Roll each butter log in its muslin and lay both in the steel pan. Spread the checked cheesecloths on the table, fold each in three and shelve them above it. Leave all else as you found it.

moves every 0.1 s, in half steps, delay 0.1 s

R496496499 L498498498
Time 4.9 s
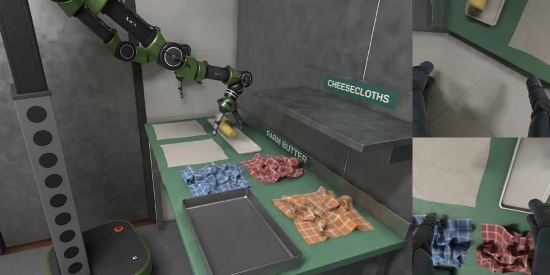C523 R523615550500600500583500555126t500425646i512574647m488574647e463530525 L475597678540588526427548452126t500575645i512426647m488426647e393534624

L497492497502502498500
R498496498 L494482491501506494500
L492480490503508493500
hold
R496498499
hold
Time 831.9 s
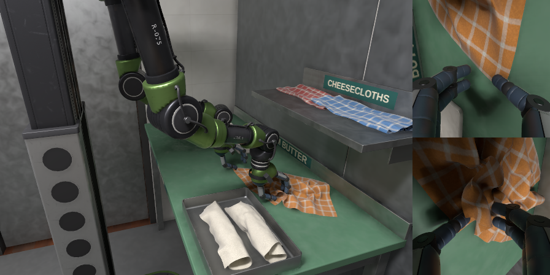C523 R561640459557580518576440525030t500476645i512523646m488523646e480549406 L532640515558580517424560474029t500524646i512477647m488478647e434551499

R474502549 L443504531t500505500
R472502549500500502500t500497502 L441502530
R474502547 L441502528502500502500
R474502547 L442502525503500503500t500506501
R470502541t500496501 L444502525
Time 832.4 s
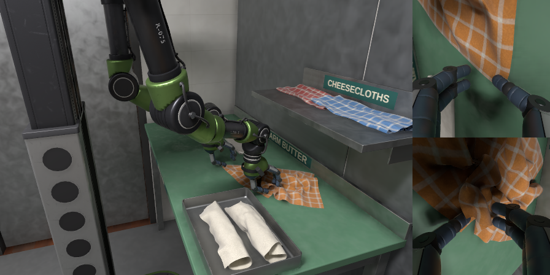C523 R556640470557580518576440525029t500476646i512523646m488523646e481548410 L520640521557580518424560474029t500524645i512477647m488478647e425551497

R470502540500500502500 L446502522501500504500
R464502533499500504500 L448502522t500505502
R457502526 L448502522499500504500
R447502518499500504500t500495500 L448502524
R439504512 L448504522
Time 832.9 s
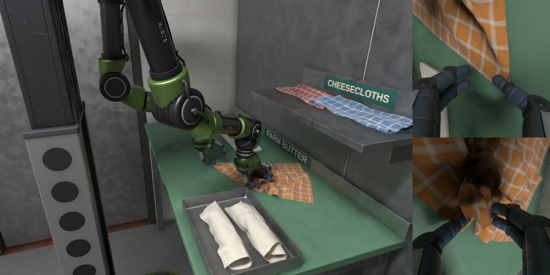C523 R550640478556581517577442525029t500476646i512523646m488523646e481547413 L510640526555581518423558475030t500524645i512477647m488478647e418551494

R433504505499498504500 L449502520501500504500
R431502501 L451504517
R428502498499500504500 L452502515499500504500
R429502495499500504500 L454502514499498504500
R433502494 L455502510
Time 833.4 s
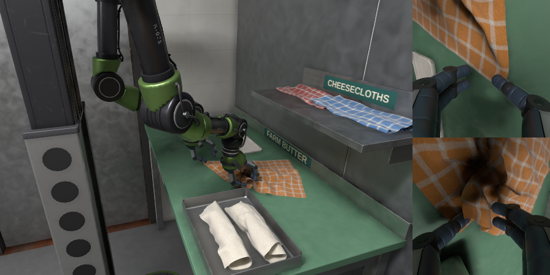C523 R536640479554583517579444526030t500476645i512523646m488523646e475549410 L500640531554583517421556475029t500524645i512477647m488478647e413550490

R435502494499500504500 L459502507501500504500
R439502491 L460504505501500504500
R439504491 L460504503499500504500
R440504489498500502500 L462504502
R440504489499500504500 L461502501
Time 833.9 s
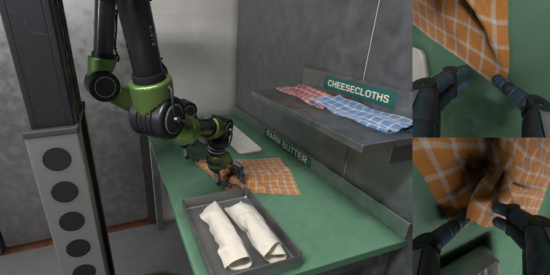C523 R523640478552584516580446526030t500476645i512523646m488523646e470550404 L492640533551584517420554474029t500524645i512477647m488478647e410549486

R440502487 L463502500501500504500
R440502487 L463502498499500504500t500507502
R439502483498500502500 L465504498
R439502483499500504500 L464504496
R438504479 L466504493501500504500
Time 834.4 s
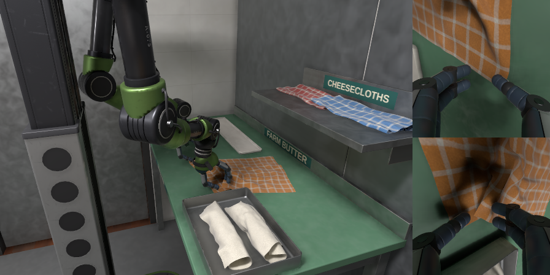C523 R511640476550585516581448526030t500476645i512523646m488523646e466551398 L484640533550585516419552473029t500524646i512477647m488478647e408548482

R442502478 L468504493
R451504480498500502500 L472504492499500504500
R462502484t500496502 L478504493
R475502489 L487504495t500508501
R486502493500500502500
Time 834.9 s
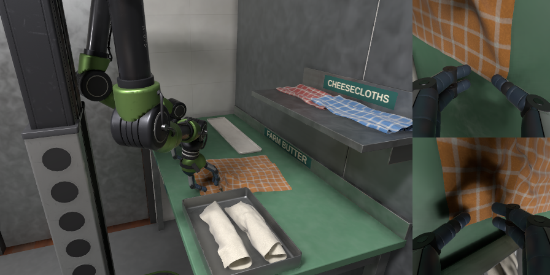C523 R500640473548586515582449527030t500476645i512523646m488523646e463551393 L478640532548586515418550473029t500523646i512477647m488478647e405546479

hold
hold
Rt500495501
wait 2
R501504496 L499502496t500508502 B499501500
R503504493 L501502494 B499503500
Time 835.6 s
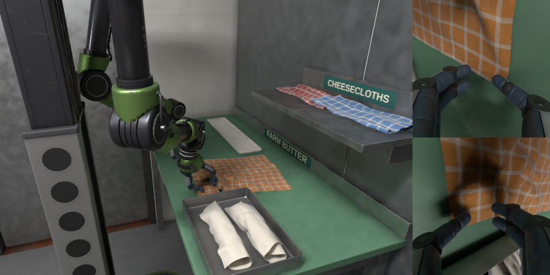C523 R498640472548587516582450526029t500476646i512523646m488523646e463551391 L478640531548587515418550473029t500524645i512477647m488478647e405546479

R506504490 L504504489 B498505500
R508502488 L506504488 B498506500
R509502486t500494500 L507504486 B497507500
R513502483 L509504484 B497508500
R514504480 L512504481 B496510499
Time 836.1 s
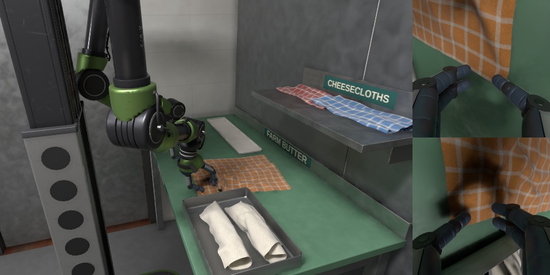C523 R498640472547587516582450526029t500476646i512523646m488523646e461551392 L477640532548587515418550473029t500524646i512477647m488478647e402546482

R518502478t500495501 L516504478 B496511499
R517502476 L518504478 B495512500
R521502473 L519504475 B495513500
R522502470 L521504473 B494514500
R522502470 L523504472 B494514499
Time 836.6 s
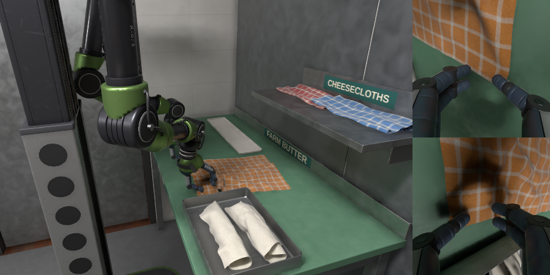C523 R498640473547587516583450526030t500475645i512523646m488523646e456551395 L477640532548587515418550473029t500524646i512477647m488478647e397546490

R524502470t500496502 L522504470 B494515500
R524502468 L524504470 B494515500
R526504468 L524504468t500507501 B494516500
R526504468 L524504468 B494516499
R527504467 L524504468500498500500 B494516499
